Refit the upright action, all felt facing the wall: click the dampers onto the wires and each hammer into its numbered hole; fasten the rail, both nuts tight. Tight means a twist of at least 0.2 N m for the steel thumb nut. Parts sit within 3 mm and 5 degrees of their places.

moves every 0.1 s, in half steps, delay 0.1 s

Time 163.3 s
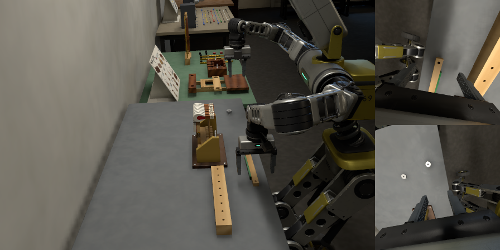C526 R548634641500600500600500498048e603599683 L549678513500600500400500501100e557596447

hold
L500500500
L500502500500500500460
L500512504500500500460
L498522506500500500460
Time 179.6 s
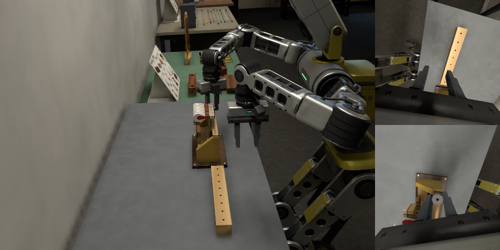C526 R518653594500600500599500513025e558591654 L537634485500600500400500502042e582594431

R500502498500616500500
R500502498500618500500e502482494
R500502498500612500500
R498502498500584500500
R498502498500554500500
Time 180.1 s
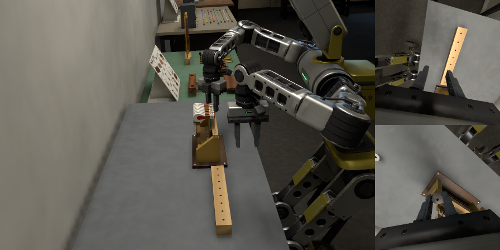C526 R518653594500600500561500421025e559588653 L537634485500600500400500502042e582594431

R498502498500542500500
R498502498500540500500
R498502500500538500500
R498502498500542500500
R498502498500570500500
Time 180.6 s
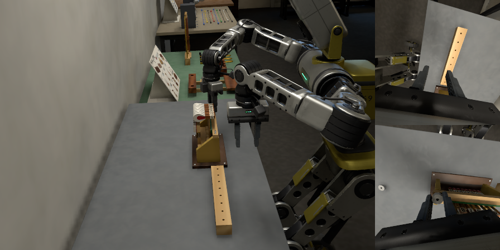C526 R518653594500600500525500403025e559587652 L537634485500600500400500502042e582594431

R498502498500600500500e502484494
R498502498500614500500
R498502500500616500500
R498502500500616500500
R498502500500618500500e504480492
